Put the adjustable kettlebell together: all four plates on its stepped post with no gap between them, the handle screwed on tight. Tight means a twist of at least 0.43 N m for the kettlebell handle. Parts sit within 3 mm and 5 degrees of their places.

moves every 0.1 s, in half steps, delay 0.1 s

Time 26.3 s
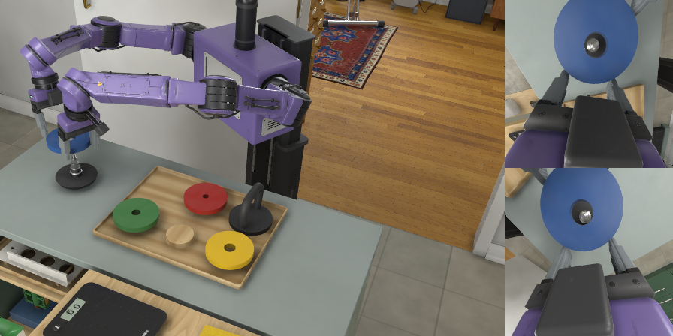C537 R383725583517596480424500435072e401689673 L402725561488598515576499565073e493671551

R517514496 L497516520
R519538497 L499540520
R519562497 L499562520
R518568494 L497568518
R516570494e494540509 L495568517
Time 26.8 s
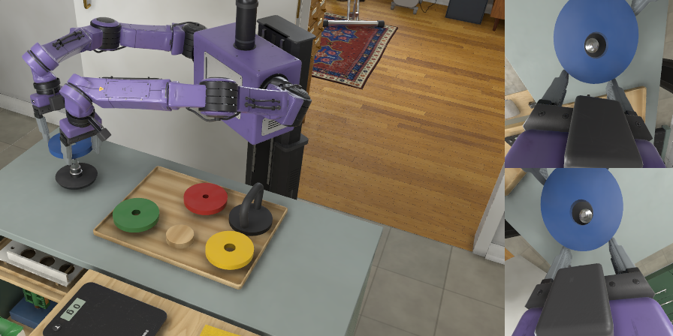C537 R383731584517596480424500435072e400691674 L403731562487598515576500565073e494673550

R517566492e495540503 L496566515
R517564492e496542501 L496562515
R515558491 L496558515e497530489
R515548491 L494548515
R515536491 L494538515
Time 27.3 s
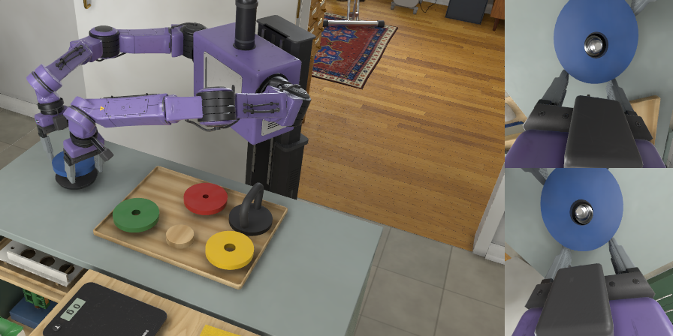C537 R383747584517596480424500435072e399699676 L403746562487598515576499565073e493678548

R515528491 L494528515
R517524492 L496524515
R515516491 L496516515
hold
hold
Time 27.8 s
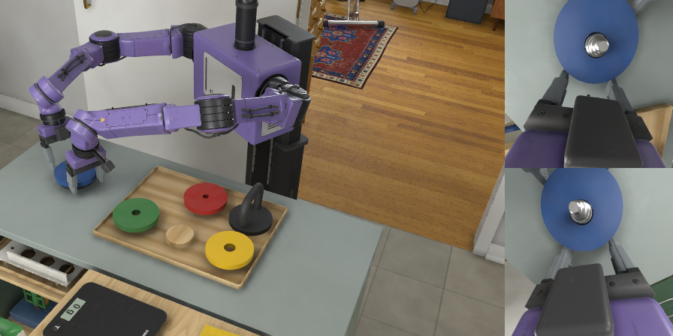C537 R384754584517596479424500435072e398703676 L403754562487598515576500565073e492682547

hold
R509500496497498497522 L497500510503502503521
R504498501 L503496505
R496482507 L505482497
R494460507 L505460495
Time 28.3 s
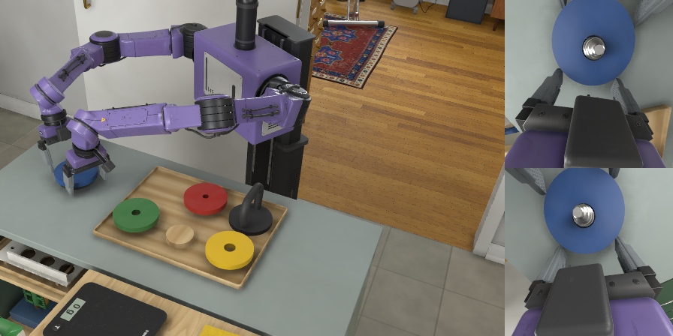C537 R385754584519596478424500435094e398703676 L403754563486598517576500565093e492682547

R499430502 L503430497
R500408500 L502408499
R502388501e504452491 L500388500
R501382498502502501500e508448486 L501382498502500501500e510462511
R499394489507506506500e517446467 L493396486507506506500e510480501
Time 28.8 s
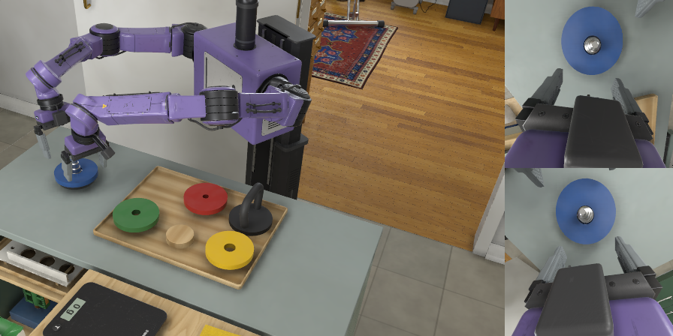C537 R384740585519596478424500435094e399696677 L404740562485597517576500565093e495675547

R497418479513510512500 L489420470513510512500
R499450471517514513500 L487456462517514513500
R499476473517512513500 L489482464517512513500
R498492483512508509500 L491496477512508509500
hold
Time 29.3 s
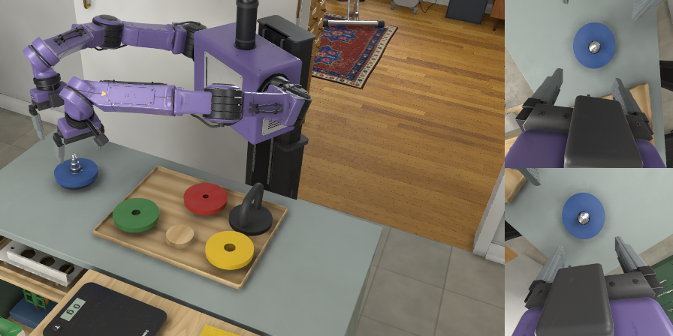C537 R384724581512598485420500440094e403686667 L402725557481594526580500560093e496675546

R500498500501502502500
L499498502500500500500
hold
hold
hold
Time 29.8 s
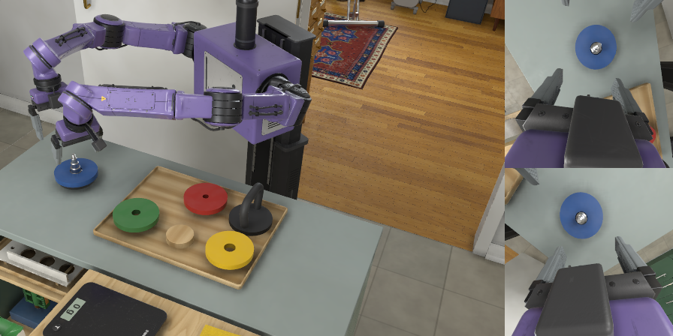C537 R384724580509599487419500442094e404685665 L401724556479593529581500558093e496676545

L500500500 B500500502
B500500509
R500500500 B500500520
L503500497 B500500532
R503500495 B500500542
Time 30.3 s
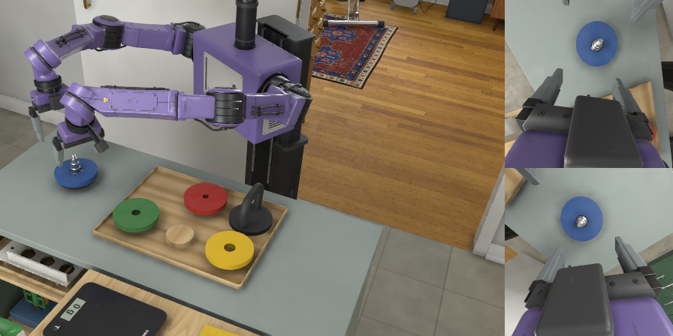C537 R385724577509599487420500440094e404685662 L403724553478593528580500560093e499676544

B500500551
L502500499 B500500559
B500500566
R502500499 L502500499 B500500572
B500500577
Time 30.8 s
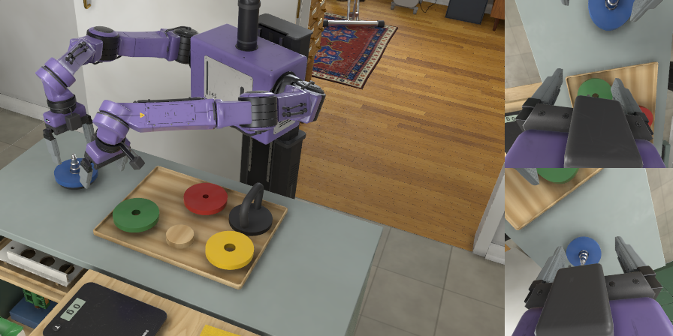C537 R403724552512599490433500426094e405685640 L425724532473593524567500575093e521676542

B500500581
B500500583
R502498501 L502498501 B500500583
B500500582
B500500579
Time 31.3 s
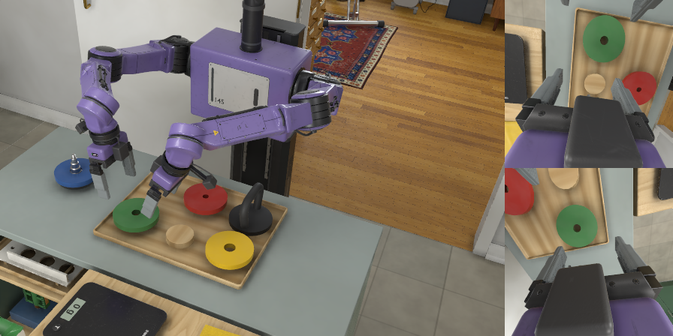C537 R438724522514599493458500409094e414685607 L465725510467593515542500591093e553676547

B500500575
B500500570
B500500564
R498500501 L498500501 B500500556
B500500547
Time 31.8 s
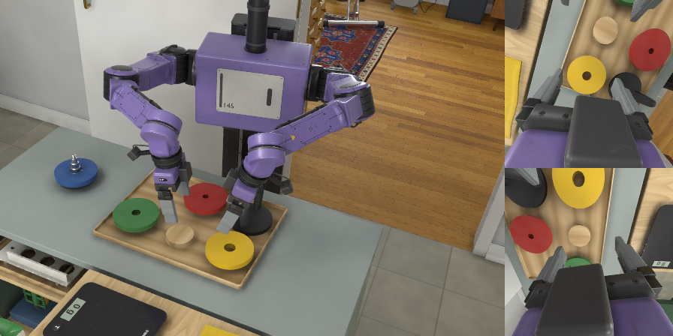C537 R476724505515599497483500401094e431685580 L505724500464593506517500599093e581676560

R496500501 L496500501 B500500537
B500500526
R496500501 B500500516
R496500501 L496498501
R496498501
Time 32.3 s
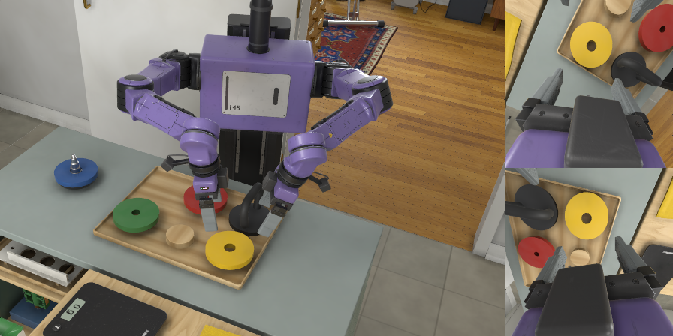C537 R494724501515599499495500400094e440685570 L524725500464593502504500600093e591676568

hold
hold
L500500500
hold
hold
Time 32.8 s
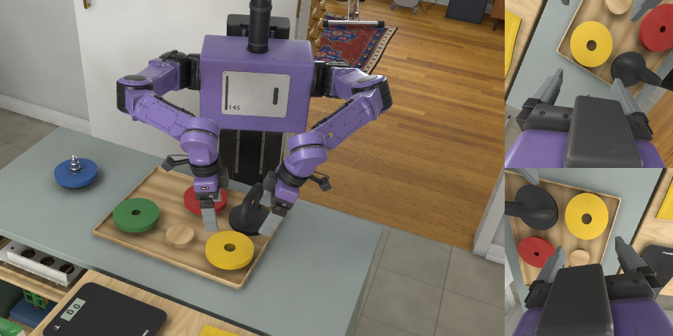C537 R494724501515599499496500400094e440685570 L524724500464593501504500600093e591676568

R494520500500498500500 L493520502500498500500
R488544499500496500500 L487542503500496500500
R478574498500492500500 L480572505500494500500
R474592497500492500500 L474590506500492500500
R476598498500492500500e473550501 L478600507500492500500
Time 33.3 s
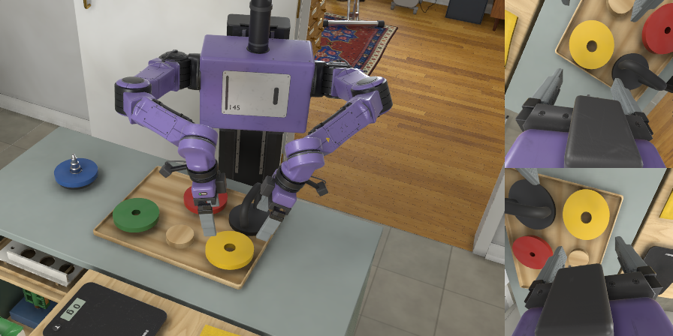C537 R492729501515599499498500400094e438687570 L522730500464593501503500600093e591678567

R485596500e479552501 L484596506
R494578500 L493580502
R499560502 L498560501
R500544500 L500544500
R500534500 L499534502
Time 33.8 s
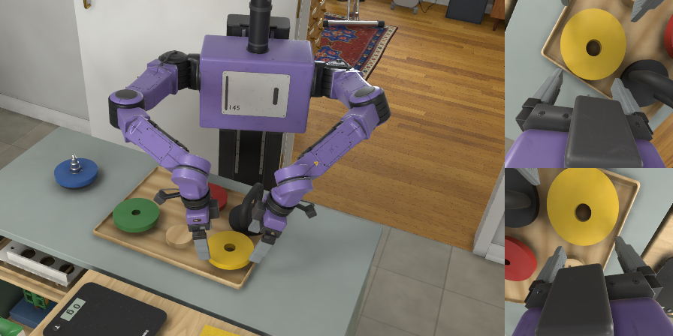C537 R489748501515599500501500400094e434697570 L519749501464593500499500600093e591684565

R504526501 L496526501
R508516500 L492516500
R508508500 L492508500
hold
hold
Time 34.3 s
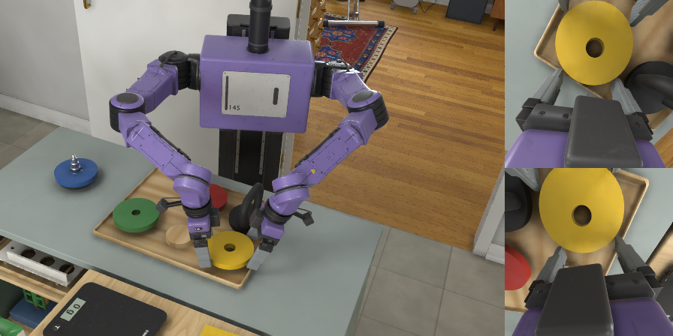C537 R490753501515599500501500400094e434699570 L518754501464593500499500600093e590686565

R502500501500500500482 L500500500500500500482
hold
hold
hold
L494498500
